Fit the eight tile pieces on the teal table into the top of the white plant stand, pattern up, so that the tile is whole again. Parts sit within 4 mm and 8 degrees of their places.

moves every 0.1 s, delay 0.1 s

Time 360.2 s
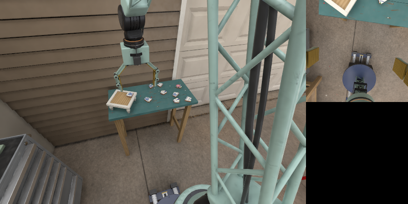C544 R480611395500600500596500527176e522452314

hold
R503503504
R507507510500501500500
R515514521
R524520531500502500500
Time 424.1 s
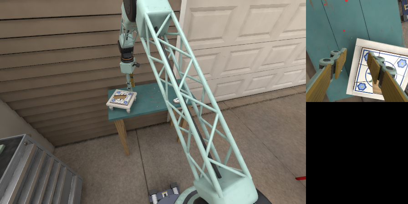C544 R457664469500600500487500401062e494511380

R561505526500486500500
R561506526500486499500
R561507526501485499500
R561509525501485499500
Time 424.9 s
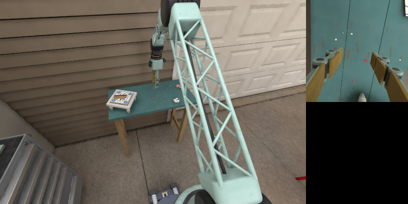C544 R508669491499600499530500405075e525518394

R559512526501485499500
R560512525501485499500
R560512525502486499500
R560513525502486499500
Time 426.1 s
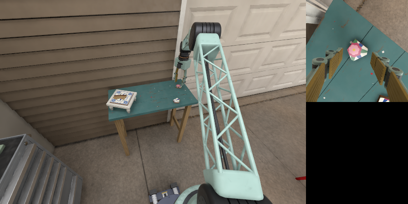C544 R565684516499600499570500429075e560548410

R499503500
hold
hold
hold
R500504500
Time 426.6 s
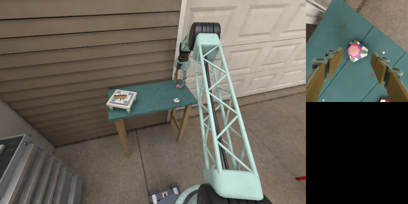C544 R565685516500600500570500428075e559548411

R500509500
R500514500
R500515500
R500513500
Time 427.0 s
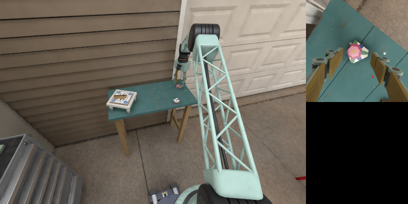C544 R565688516500600500570500428075e559550411

R500510500
hold
hold
R500500500
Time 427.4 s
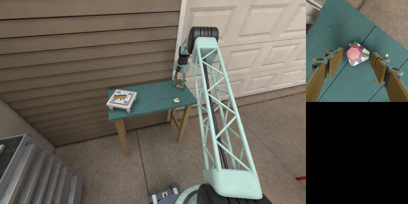C544 R565692516500600500570500428075e559553412

R500500500500500500475
hold
hold
hold
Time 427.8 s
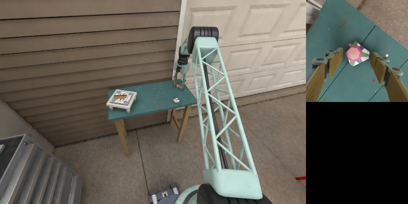C544 R565692516500600500570500428075e559553412

hold
hold
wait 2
R495494498
R489487495
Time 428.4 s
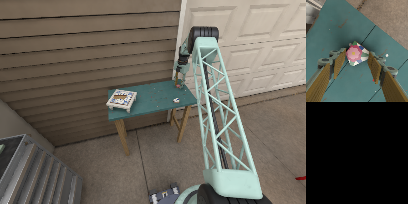C544 R565692516500600500570500428059e559553412

R474481487500498500500
R460481479500495500500
R450481474499491500500
R447480473499487500500
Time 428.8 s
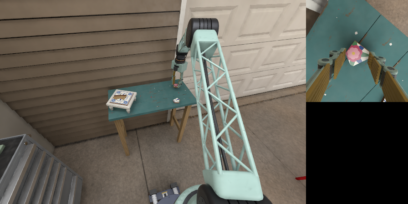C544 R555686511500600501572501431059e554542408

R446483473498484500500
R445484472497482500500
R446485472497481501500
R446485472498481501500
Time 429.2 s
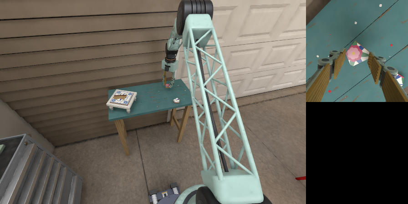C544 R533679499501600502586500448059e540527401

R446485472498481501500
R445485472498481501500
R445486472498481501500
R445487472498481501500
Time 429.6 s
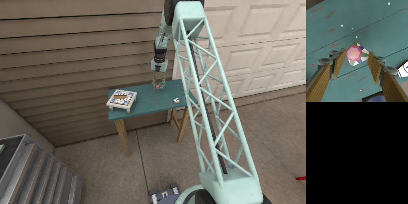C544 R510672487501600501597500474059e526516393

R444487472499481500500
R445488472499482500500
R445488472499482501500
R445489472498481501500
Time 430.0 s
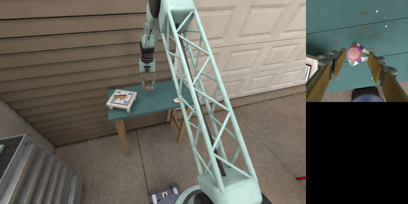C544 R487667475501600502600499501059e513509385

R444490472498481501500
R444491472498482501500
R444494472499482501500
R445496472499482501500
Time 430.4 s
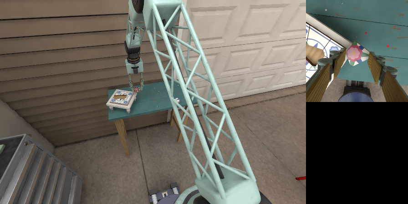C544 R463663462501600501596499528059e499504377

R449500474499484501500
R456504478499487501500
R469510485499491501500
R483512492499494501500
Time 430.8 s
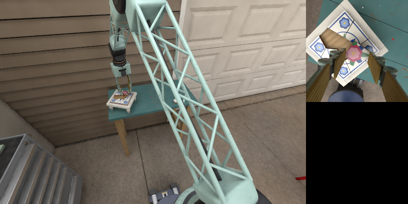C544 R442662451501600501587499550059e487504370

R494511497
R500508499
R501505500
hold
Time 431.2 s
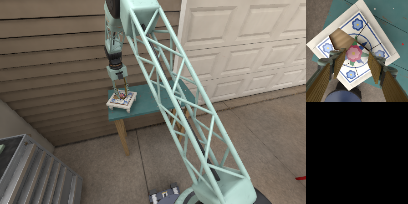C544 R438667449501600500584500555059e484507371

R500501500
hold
hold
hold
R501501500
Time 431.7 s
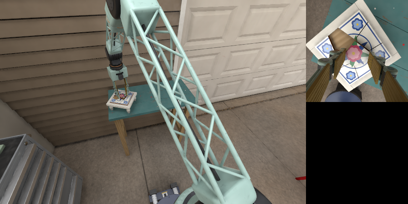C544 R438668449500600500584500555059e484507371

R501502501
R501503501
R500504500
R500504500
